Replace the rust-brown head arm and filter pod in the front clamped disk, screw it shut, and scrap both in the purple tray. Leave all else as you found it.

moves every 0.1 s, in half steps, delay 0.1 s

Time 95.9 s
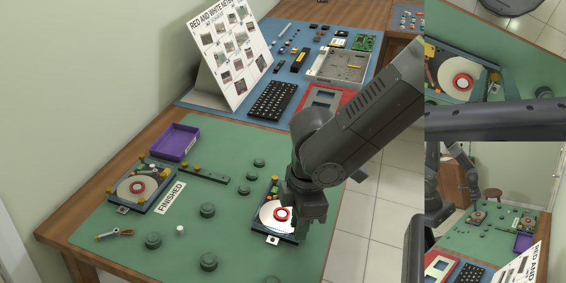C536 R540643371500600500485500401021e581504353

R502500500498622500500
R502500500498622500500
R500498502500622500500
R500498502500620500500
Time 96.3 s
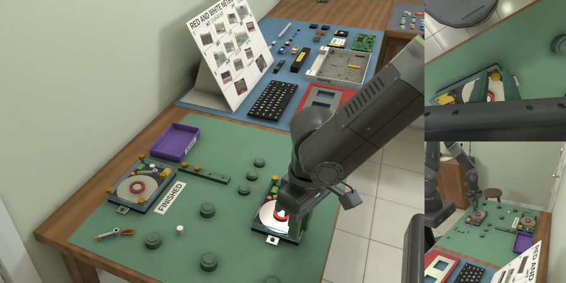C536 R539643371500600500413500450021e580504353

R502500500500620500500
R502500500500622500500
R502500500500622500500
R502498500500620500500
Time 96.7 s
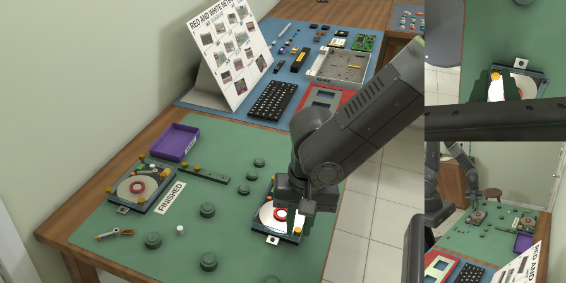C536 R540644371500600500407500536021e580504353

R502498500500620500500
R500500500500622500500
R500500500500614500479
R500500500500576500500
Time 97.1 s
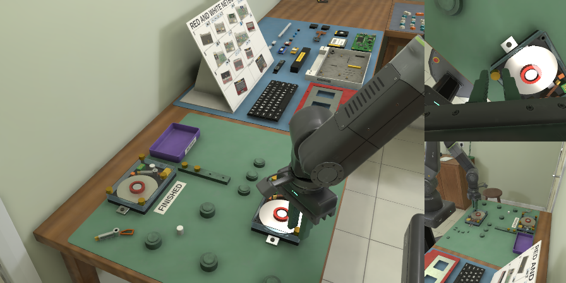C536 R540644371500600500467500594021e580504353

R502498500500534500500
hold
hold
R502500500500500500500
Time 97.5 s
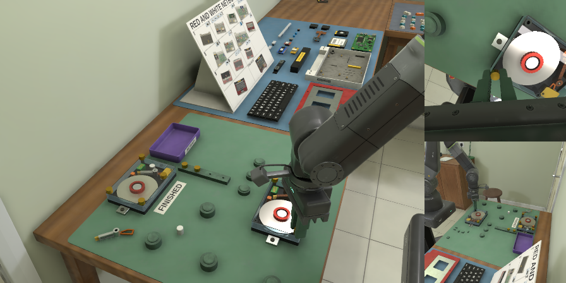C536 R540643371500600500482500598013e581504353

hold
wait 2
R502500500500450500500
R502500500500400500500
R502500500500380500500
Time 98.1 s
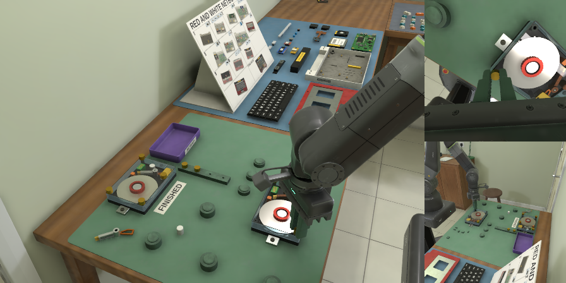C536 R540643371500600500449500586012e581504353

R502500500500378500500
R502500500500378500500
R502500500500378500500
R502500500500378500500
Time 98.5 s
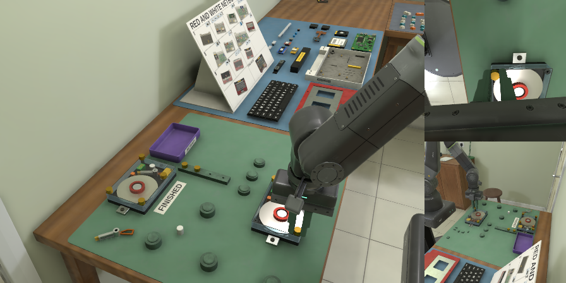C536 R539643371500600500401500514012e581504353

R502500500500378500500
R504500500500378500500
R504500500500378500500
R504500500500378500500
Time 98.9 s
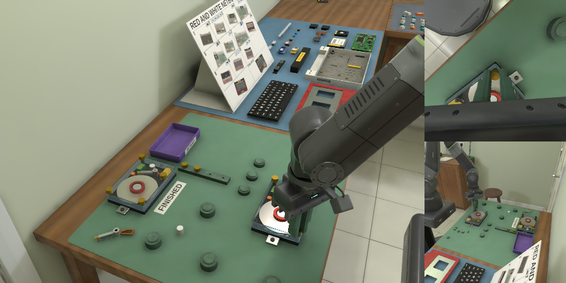C536 R539643371500600500420500440012e581504353

R504500500500378500500
R504500500500378500500
R504500500500378500500
R504500500500378500500
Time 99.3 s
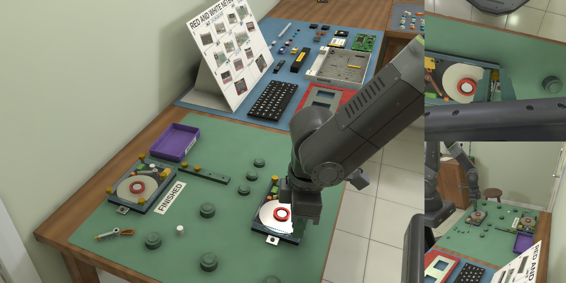C536 R539643371500600500497500400012e581504353

R502500500500378500500
R502500500500378500500
R502500500500378500500
R502500500500378500500
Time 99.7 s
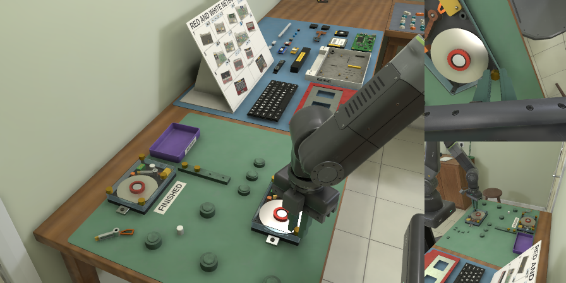C536 R539643371500600500576500435013e581504353

R502500500500378500500
R502500500502378500500
R502500500502378500500
R502500500500378500500
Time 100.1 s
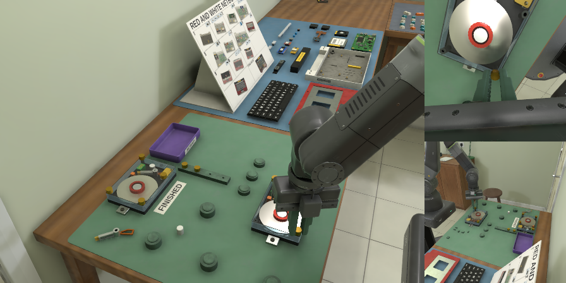C536 R539643371500600500598500519013e581504353

R502500500500378500500
R502500500500378500500
R502500500500386500510
R502500500500428500508
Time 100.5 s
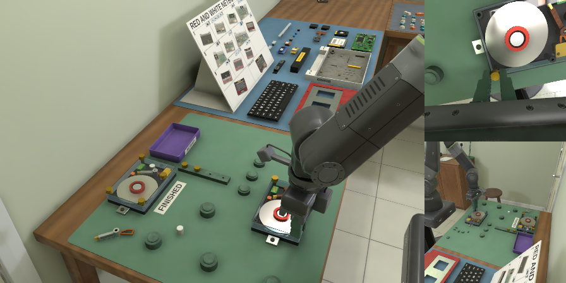C536 R539643371500600500538500592013e581504353

R502500500500472500500
hold
hold
hold
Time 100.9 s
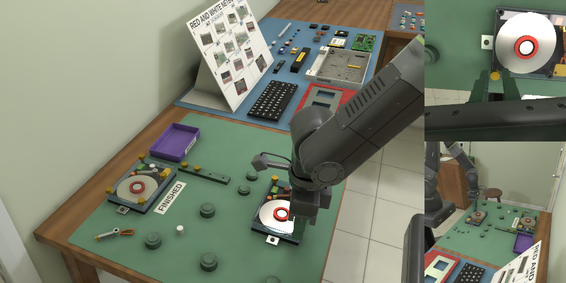C536 R540643371500600500526500596021e581504353

R500498500500510500500
R500498500500550500500
R500500500500594500500
R502500500500618500500
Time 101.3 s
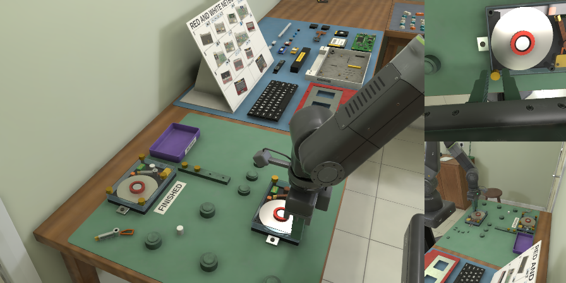C536 R539643371500600500549500587021e581504353

R502500500500622500500
R502498500500622500500
R500500502500622500500
R500500502500622500500
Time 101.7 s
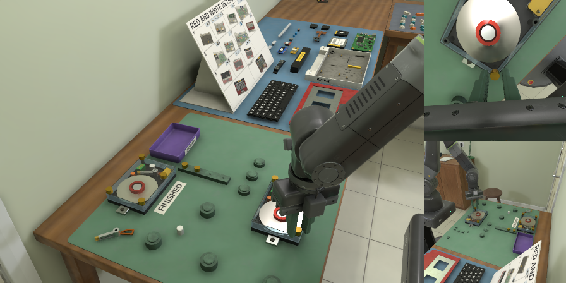C536 R540643371500600500599500516021e581504353

R502500500500622500500
R502498500500622500500
R502498500500622500500
R500500500500622500500
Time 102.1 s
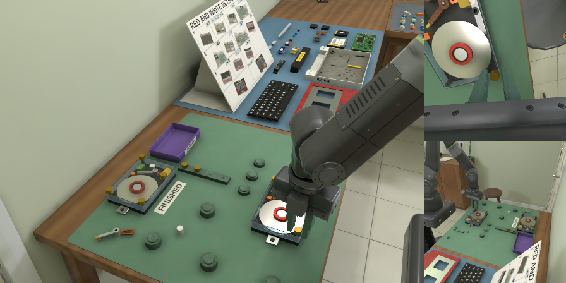C536 R540643371500600500574500433021e581504353

R500500500500622500500
R500500500500622500500
R502498500498614500479
R502498500498574500500
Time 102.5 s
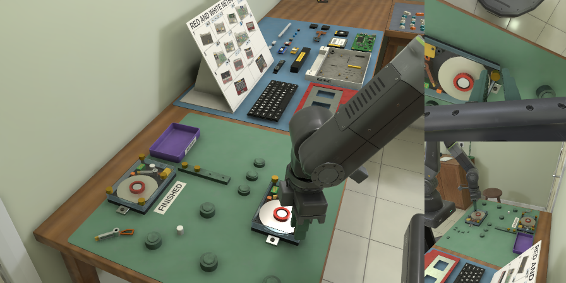C536 R540643371500600500485500401021e581504353

R502500500500528500500
hold
hold
hold
R502500500500492500500
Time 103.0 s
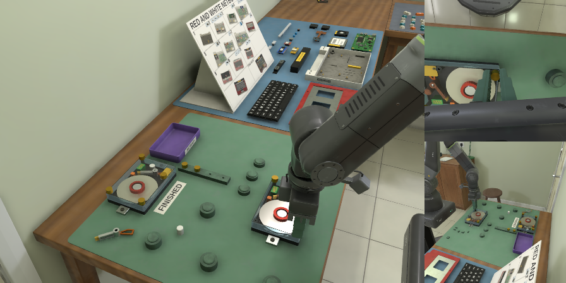C536 R540643371500600500473500404013e581504353

R502500500500450500500
R502498500500404500500
R502498500500382500500
R502498500500378500500
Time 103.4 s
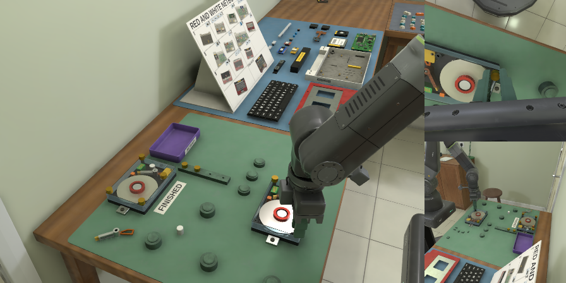C536 R540643371500600500508500400013e581504353

R502498500500378500500
R502496500500378500500
R502496500500378500500
R502496500500378500500
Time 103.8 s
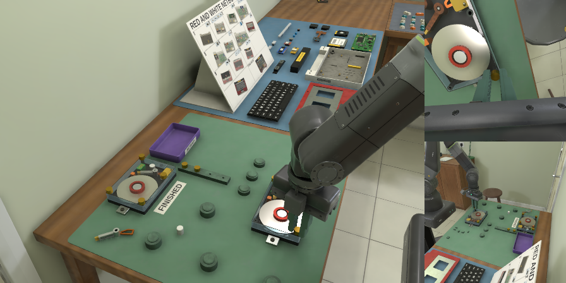C536 R539643371500600500583500444013e581504353

R502494500500378500500
R502494500500378500500
R502494500500378500500
R502494500500378500500
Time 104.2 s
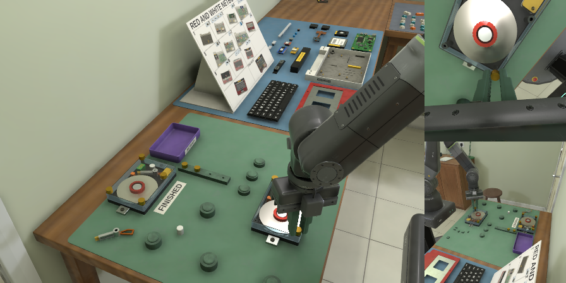C536 R539643371500600500595500530013e581504353

R502494500500378500500
R502498500500386500500
R502498500500428500500
R502498500500472500500
